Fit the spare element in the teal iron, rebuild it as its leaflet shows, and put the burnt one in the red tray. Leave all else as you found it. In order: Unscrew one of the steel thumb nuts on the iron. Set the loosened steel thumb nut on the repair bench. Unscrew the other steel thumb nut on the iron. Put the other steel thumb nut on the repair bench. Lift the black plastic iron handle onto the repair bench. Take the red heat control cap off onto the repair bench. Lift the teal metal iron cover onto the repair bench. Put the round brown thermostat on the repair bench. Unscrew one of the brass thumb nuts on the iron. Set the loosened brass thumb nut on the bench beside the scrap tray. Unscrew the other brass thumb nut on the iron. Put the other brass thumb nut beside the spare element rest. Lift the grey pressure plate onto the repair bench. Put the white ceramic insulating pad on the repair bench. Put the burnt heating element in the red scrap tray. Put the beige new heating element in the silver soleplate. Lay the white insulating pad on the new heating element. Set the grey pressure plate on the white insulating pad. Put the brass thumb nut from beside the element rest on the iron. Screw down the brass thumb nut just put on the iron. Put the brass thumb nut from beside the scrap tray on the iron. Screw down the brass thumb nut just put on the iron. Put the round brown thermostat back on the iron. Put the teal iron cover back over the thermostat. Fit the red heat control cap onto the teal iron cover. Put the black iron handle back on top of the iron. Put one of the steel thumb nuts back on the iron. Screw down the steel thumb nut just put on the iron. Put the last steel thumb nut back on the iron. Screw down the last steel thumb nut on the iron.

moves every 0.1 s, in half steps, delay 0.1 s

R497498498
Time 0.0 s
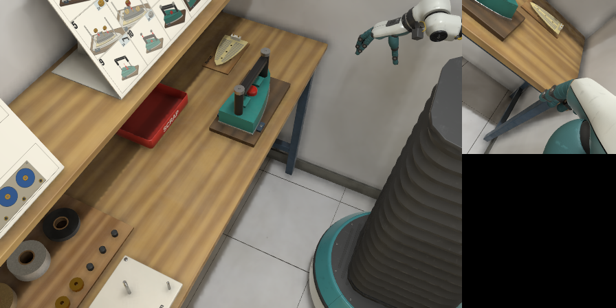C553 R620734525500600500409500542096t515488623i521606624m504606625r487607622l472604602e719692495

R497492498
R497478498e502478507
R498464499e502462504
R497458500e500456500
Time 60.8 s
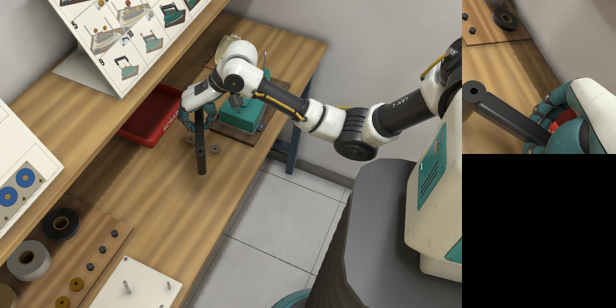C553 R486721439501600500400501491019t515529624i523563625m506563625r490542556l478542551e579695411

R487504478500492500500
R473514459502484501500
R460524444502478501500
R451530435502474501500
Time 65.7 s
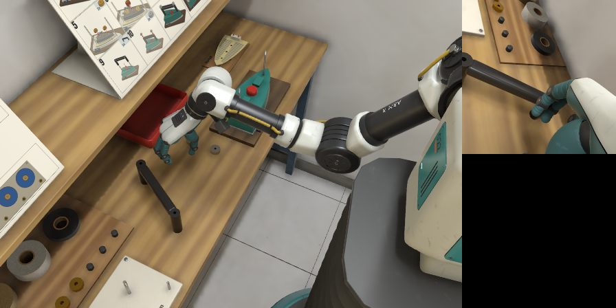C553 R477732429500600500405500468047t515516624i524577625m506577625r490540566l479539559e572695405

R569480588501530498500
R569480588501528498500
R571480589503528500500
R571484589503530500500
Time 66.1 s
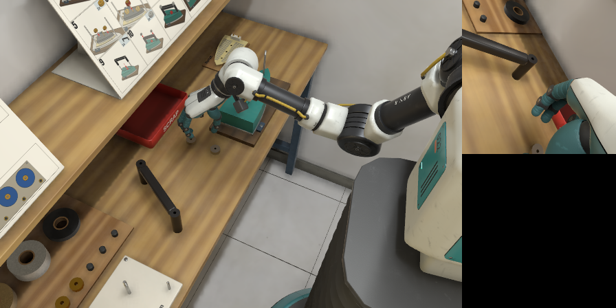C553 R491729447501600501401501488047t515516624i524577625m506577625r490540566l479539559e587694419

R569488588500530500500
R568492589500530500500
R568498592501530498500
R564504591501530498500
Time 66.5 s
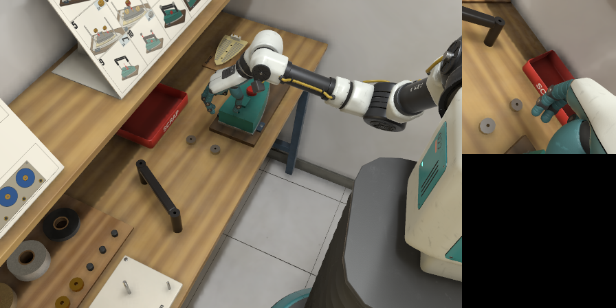C553 R505728465501600501400501509047t515516624i524577625m506577625r490540566l479539559e603688433

R560512593500530500500
R556518595502530501500
R549526590500530503500
R543530583499530502500
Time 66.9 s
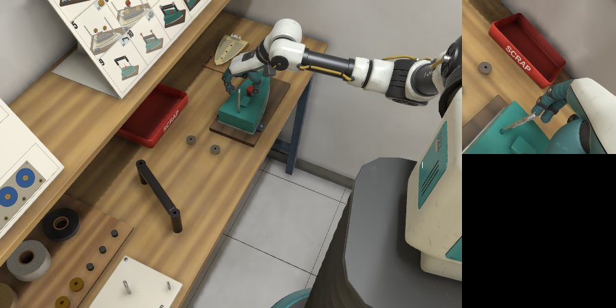C553 R517731484501600501404501529047t515516624i524577625m506577625r490540566l479539559e612680441

R529534557499524502500
R514534531502516501500
R504536508502508501500
R500534500
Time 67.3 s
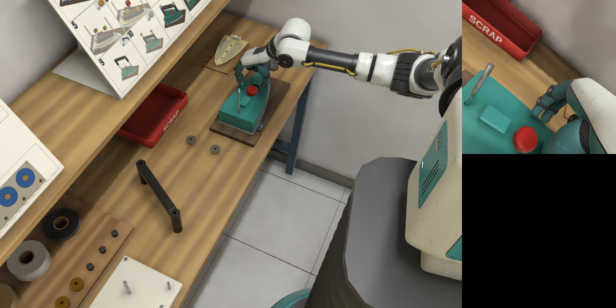C553 R522738495500600500410500543047t515516624i524577625m506577625r490540566l479539559e611681441

R500522497
hold
hold
hold
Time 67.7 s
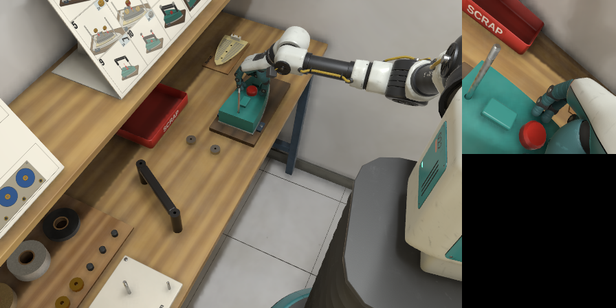C553 R522742495500600500410500543047t515516624i524577625m506577625r490540566l479539559e610683439

Rt500512500i500489500m500488500
hold
Rt500512500i500489500m500488500
R498496499t500501500i500489500m500488500
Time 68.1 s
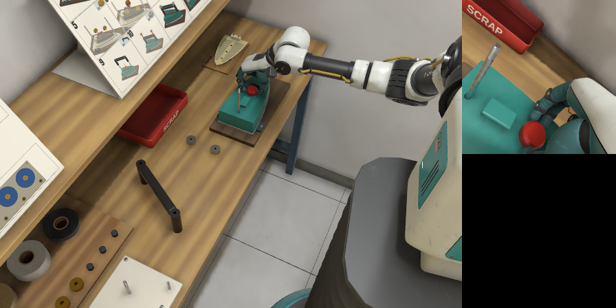C553 R522742495500600500410500543028t515524625i524568625m506567626r490540566l479539559e610683439

Rt501505499i499498500m500498499
Rt502518495i499494498m500494496r500500498l500501498
R502498497t503531489i498491496m499490494r500500497l501500497
Rt503532488i498488495m499488494l501501497
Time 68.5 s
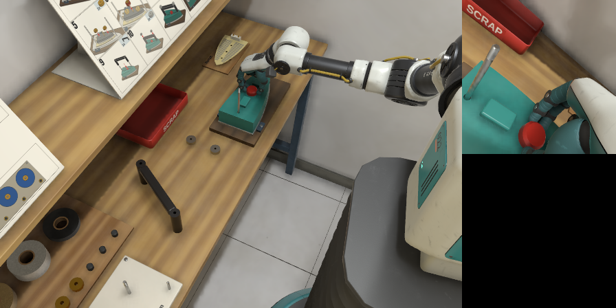C553 R522742495500600500410500543026t515525624i524566625m506566625r490540564l479539558e609683439

Rt504532488i498485495m499485494r500500497l501501498
R498496499500502500500t504530489r500500497l501500498
Rl500500498
Rr500500497l500500498
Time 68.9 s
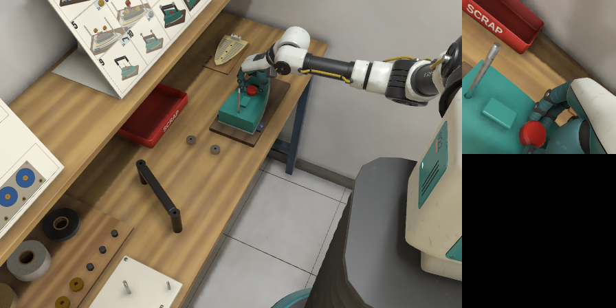C553 R522743495500600500410500544024t514526624i524566625m506565625r490540560l479540554e609683439

hold
Rt505531489r500501497l500501498
hold
R498494499
R500490497r499501499l500501499
R500484497
R500474497
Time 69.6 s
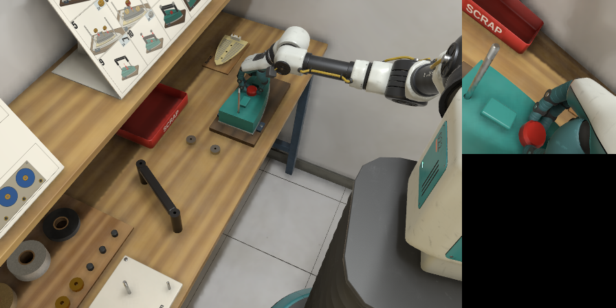C553 R522742495500600500410500544025t514527624i524566625m506565625r490541557l478541552e610683439

R502470497r500501499l500500499
R501480496
hold
hold
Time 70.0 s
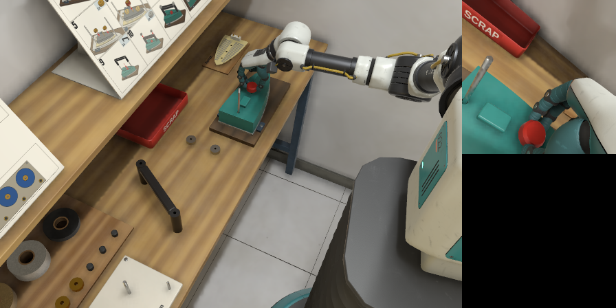C553 R522738495500600500410500544024t516527624i524566625m506565625r490542556l478542551e611681441

hold
hold
R508490473500498500500
R514486448500496500500
R522488419500494500500
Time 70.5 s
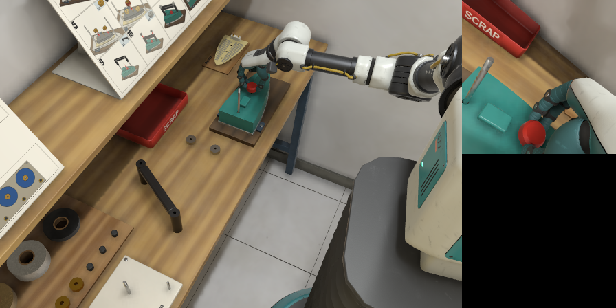C553 R523738494500600500410500544024t516527624i524566625m506565625r490542556l478542551e613681441

R521494400500494500500t502530489r500501500
R515502388500492500500
R503510387499492502500
R484518392500488500500
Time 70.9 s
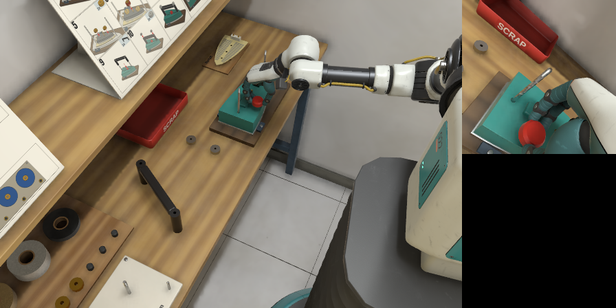C553 R526737473500600501408499539024t516527624i524566625m506565625r490543556l478542551e625684434

R466524399498486499500
R454534402498486499500
R450542407498486499500
R449548411500484500500
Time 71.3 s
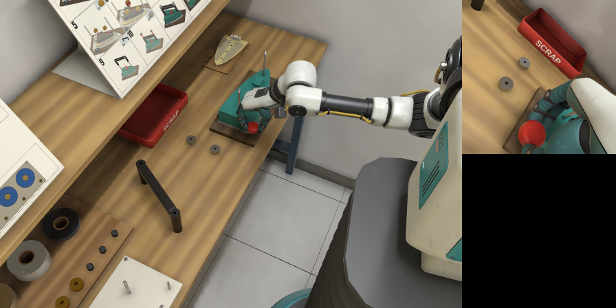C553 R520743453500600500405500531024t516527624i524566625m506565625r490543556l478542551e617698415

R450552417500484500500
R461554433500486500500
R472552451500488500500
R487544475
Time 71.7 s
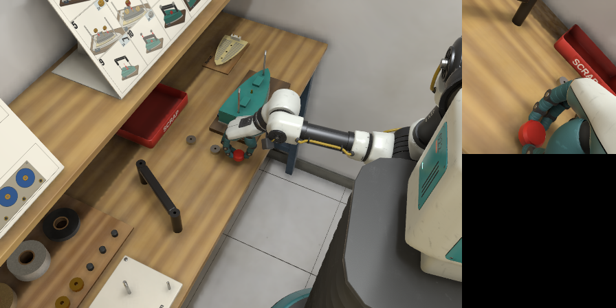C553 R511754438500600500402500521024t516527624i524566625m506565625r490543556l478542551e607703400

R496538489
R500520497
hold
Rt501530489i497484495
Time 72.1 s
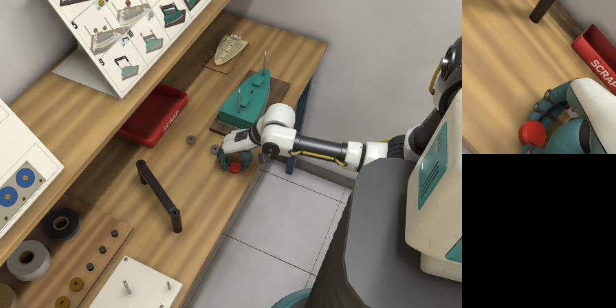C553 R510761436500600500402500519024t516527624i524566625m506565625r490543556l478542551e605704398

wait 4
R500500500
hold
hold
Rt501523493i499488497m500490496
Rt500508498i500496499m500496499
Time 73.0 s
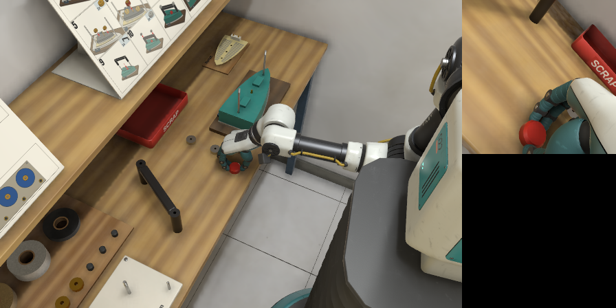C553 R510761436500600500402500519024t515527624i523566625m505565625r490543556l478542551e605703398

Rt500499500i500501500m500501500
Rt500497500i499503500m500503500
Rt500495500i499505500m500505500
Rt500483500i500517500m500517500r500498503l500499504
